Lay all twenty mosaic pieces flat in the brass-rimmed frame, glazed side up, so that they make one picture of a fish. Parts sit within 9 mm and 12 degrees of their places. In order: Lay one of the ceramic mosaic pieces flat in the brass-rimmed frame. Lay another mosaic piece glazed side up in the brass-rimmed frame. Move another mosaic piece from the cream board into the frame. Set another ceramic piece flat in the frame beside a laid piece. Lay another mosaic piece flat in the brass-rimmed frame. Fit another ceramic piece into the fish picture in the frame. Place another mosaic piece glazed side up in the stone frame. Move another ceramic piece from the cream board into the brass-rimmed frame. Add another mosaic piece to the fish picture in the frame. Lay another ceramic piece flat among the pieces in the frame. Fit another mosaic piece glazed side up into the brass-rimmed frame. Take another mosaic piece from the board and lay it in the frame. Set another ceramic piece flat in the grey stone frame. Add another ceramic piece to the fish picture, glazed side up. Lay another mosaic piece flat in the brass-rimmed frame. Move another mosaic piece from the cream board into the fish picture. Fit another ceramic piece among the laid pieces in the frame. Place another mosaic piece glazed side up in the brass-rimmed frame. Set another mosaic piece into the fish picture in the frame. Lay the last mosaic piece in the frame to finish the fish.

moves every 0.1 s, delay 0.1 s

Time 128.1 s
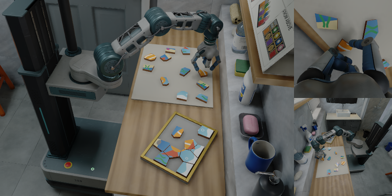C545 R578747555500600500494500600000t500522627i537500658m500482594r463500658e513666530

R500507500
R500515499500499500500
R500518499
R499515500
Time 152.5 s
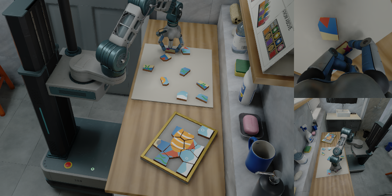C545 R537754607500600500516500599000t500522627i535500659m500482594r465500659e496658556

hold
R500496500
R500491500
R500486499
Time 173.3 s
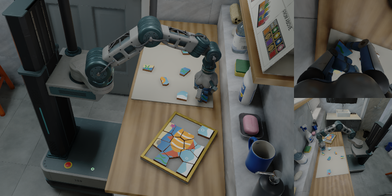C545 R571755510500600500417500556000t500522627i526500658m500482594r474500658e504662505

Ri493500499r508500498
Ri491500498r511500497
Ri490500497r513500495
Ri488500495r513500494
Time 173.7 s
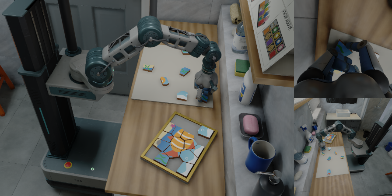C545 R571754510500600500417500556000t500522627i525500659m500482594r475500659e504662505

Ri487500495r513500495
Rr513500494
hold
hold
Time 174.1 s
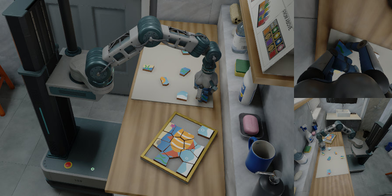C545 R571754510500600500417500556000t500522627i525500659m500482594r476500659e504662505

R500496500
R500491500
R500486500501501500500
R500484499500502500500
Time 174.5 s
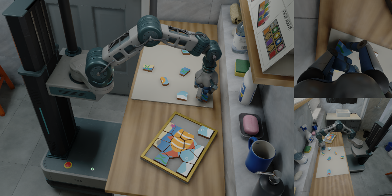C545 R571752510500600500417500556000t500522627i525500659m500482594r476500658e504661505

R499483496500507500500
R498484493500514500500
R496488487499525501500
R494493481499535501500
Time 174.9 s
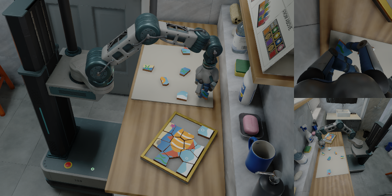C545 R570745508500600500426500567000t500522627i525500659m500482594r476500658e502658504

R493497478499543501500
R492498474500547502500e495500486
R492500474500549502500
R491501474500550502500
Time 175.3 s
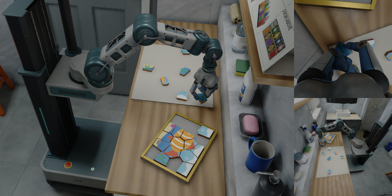C545 R567744498498600500480500598000t500522627i525500659m500482594r476500658e500657501

R491500474500550502500
R492499474500549502500
R492500474501549502500
R492500474501549502500
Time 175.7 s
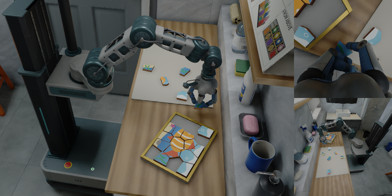C545 R563744487496600502550500587000t500522627i525500659m500482594r476500658e499656495

R491500473502550502500
R491500473502550501500
R491500474502550500500
R491501475502549500500e489496485
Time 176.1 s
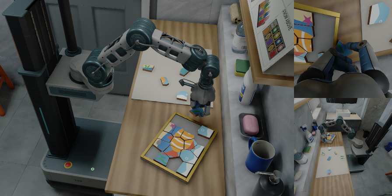C545 R560744476498600508595500532000t500522627i525500659m500482594r476500658e496654488

R492503476502546501500e490498486
R493504477502542500500e492498488
R494505482501534500500e493498492
R495504487501525500500
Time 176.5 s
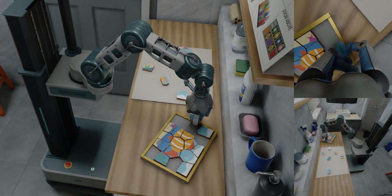C545 R557746467503599510595500468000t500522627i525500659m500482594r476500658e493653483

R497503491500516500500
R498502495500510500500
hold
R500500500500502500500
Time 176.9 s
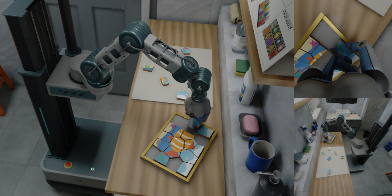C545 R555747463505599510586500448000t500522627i525500659m500482594r476500658e491653481

hold
R500500500
hold
hold
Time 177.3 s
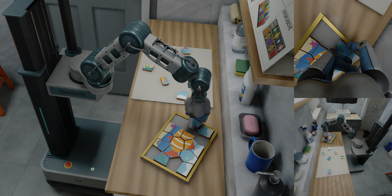C545 R555747463505599509585500447000t500522627i525500659m500482594r476500658e491653481

hold
hold
hold
R500502500
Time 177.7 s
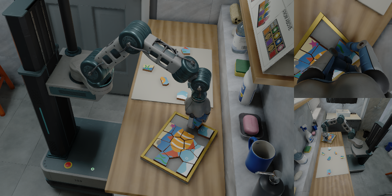C545 R555747463505599509585500448000t500522627i525500659m500482594r476500658e491653481

R500505501
R500507501
R500507500
R500507500
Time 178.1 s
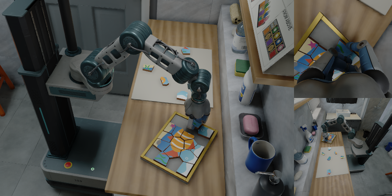C545 R556749464505599509585500448000t500522627i525500659m500482594r476500658e492653481

R500507500
hold
R500501500
hold
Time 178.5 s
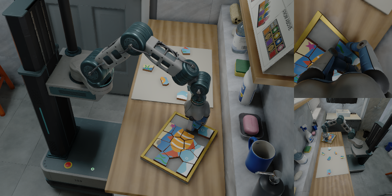C545 R556751464505599510585500448000t500522627i525500659m500482594r476500658e492654481

hold
Ri506500500r493500500
Ri506500499r494500499
Rr494500499
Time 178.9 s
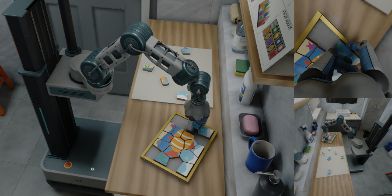C545 R555751464505599509585500448000t500522627i527500659m500482594r474500658e492654481

Ri506500500r494500500
Ri503500499r497500500
hold
Ri500500499
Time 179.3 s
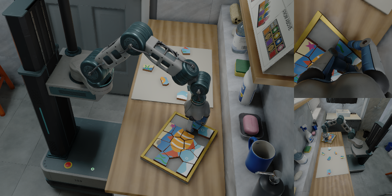C545 R556751464505599509585500448000t500522627i533500658m500482594r468500658e492654481

hold
hold
R500497500
R500494500
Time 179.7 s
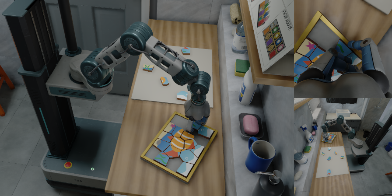C545 R555751464505599509585500448000t500522627i533500658m500482594r468500658e492654481

R500490500
R500489502
R502488510500501500500
R505489521499502500500
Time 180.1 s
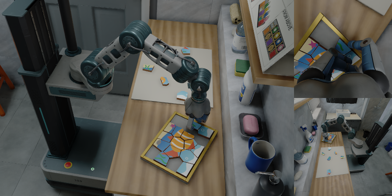C545 R556747464506599509585500447000t500522627i533500658m500482594r468500658e491653481

R510492538498504501500
R514495553498507502500
R517498565498508502500
R519499570497509502500
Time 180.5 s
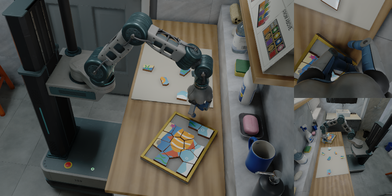C545 R560744481505600507581500441000t500522627i533500658m500482594r468500658e493650490

R519500572497509502500
R519501573498509502500e518504539
R518503568498509502500e519508536
R516505561498508502500
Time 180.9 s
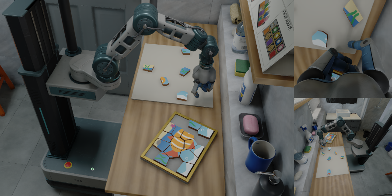C545 R569744512502600503572500431000t500522627i533500658m500482594r468500658e500649507

R513507550499506501500
R510506538499504501500
R506504523499503500500
R503502513
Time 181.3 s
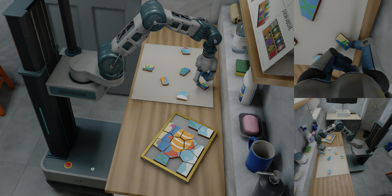C545 R574747531500600500566500425000t500522627i533500658m500482594r468500658e508653520

R502501506
hold
hold
R499500500
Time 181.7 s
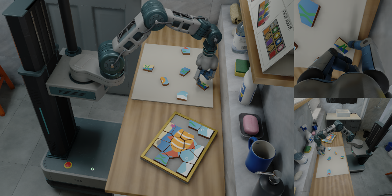C545 R575747533500600500566499425000t500522627i533500658m500482594r468500658e509654522

hold
R500500500
hold
hold
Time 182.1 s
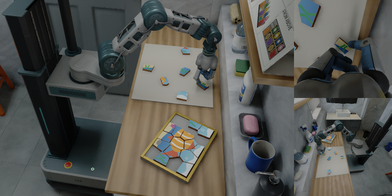C545 R574747533501600500566499425000t500522627i533500658m500482594r468500658e509654522

hold
R500507500
R501515500500501501500
R501518500
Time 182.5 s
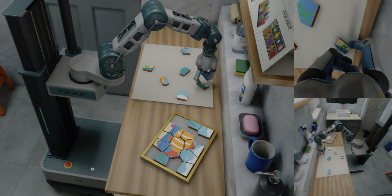C545 R574749533500600500566500425000t500522627i533500658m500482594r468500658e509654522

R501515500
R499508500
hold
R500500500
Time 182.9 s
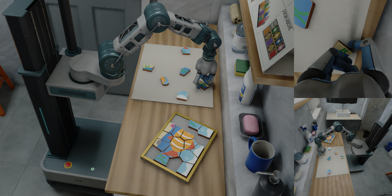C545 R575755533500600500565500424000t500522627i533500658m500482594r468500658e511656523

hold
Ri494500501r506500501
hold
Ri493500500r507500500
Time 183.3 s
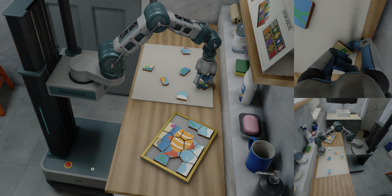C545 R575755533500600500565500424000t500522627i530500658m500482594r470500658e511656523

Ri493500499r506500499
hold
Ri495500499r505500499
Ri493500498r507500498
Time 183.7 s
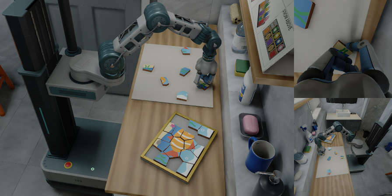C545 R575755533500600500565500424000t500522627i525500658m500482594r475500658e511656523

Ri490500497r510500497
Ri490500497r511500496
Ri489500496r512500495
Ri488500495r513500495
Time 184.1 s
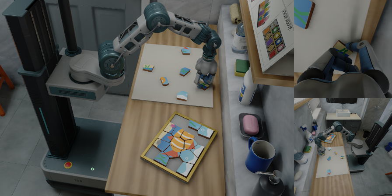C545 R575754533500600500565500424000t500522627i524500659m500482594r476500659e511656523

hold
hold
R500496500
R500491500
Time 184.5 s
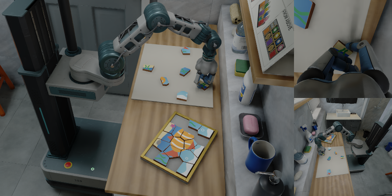C545 R575754533500600500565500424000t500522627i524500659m500482594r476500659e511656523

R500486500
R499483498500498499500
R496483493501494499500
R491485485501488500500
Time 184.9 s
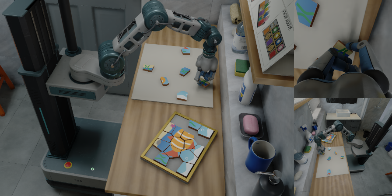C545 R574749533501600500567500425000t500522627i524500659m500482594r476500659e509654522

R483489473501478500500
R477492463502468499500
R472495453503461499500
R470498448503457499500
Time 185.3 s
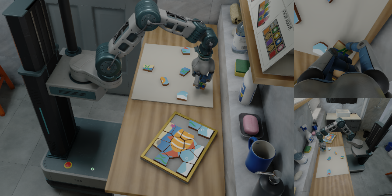C545 R567744520502600503589500454000t500522627i524500659m500482594r476500659e502649515

R469500448503456499500
R469500448503456500500
R469501448503455501500
R469501448503455502500e482504468
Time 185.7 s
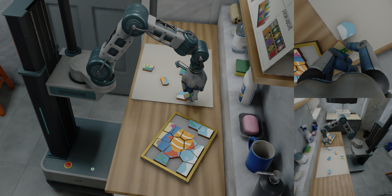C545 R553744499499600507599499516000t500522627i524500659m500482594r476500659e491646500

R471503451503458502500
R474504456502462502500
R480505466501469502500
R484504474501477501500
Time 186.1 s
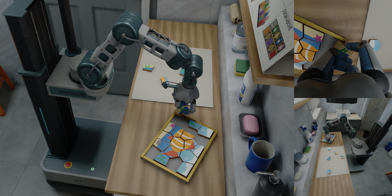C545 R541746479492599509574500568000t500522627i524500659m500482594r476500659e484648488

R489504483501485501500
R494502490500491501500
R498501496
R500500499
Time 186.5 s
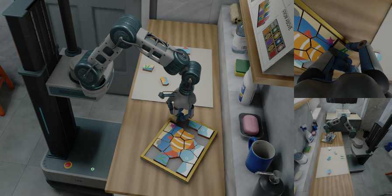C545 R537747473489599508559500581000t500522627i524500659m500482594r476500659e483649485

hold
hold
R500500500500499500500
hold
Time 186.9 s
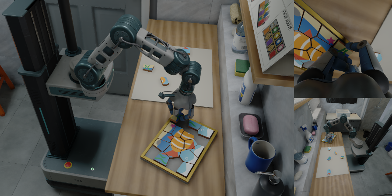C545 R537747473489599508559500581000t500522627i524500659m500482594r476500659e483649485

hold
hold
hold
R500502500
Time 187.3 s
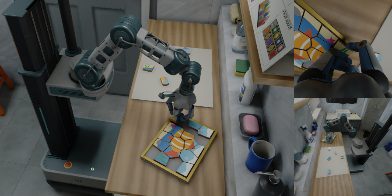C545 R537747472489599508558500582000t500522627i524500659m500482594r476500659e483649485

R500504500
R500507500
R500508500
R500507500
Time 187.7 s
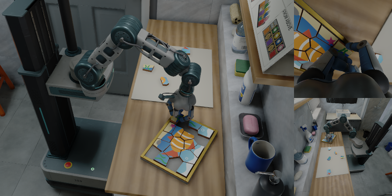C545 R537749472489599508558500581000t500522627i524500659m500482594r476500659e483649484

R500506501
R500504501
hold
hold
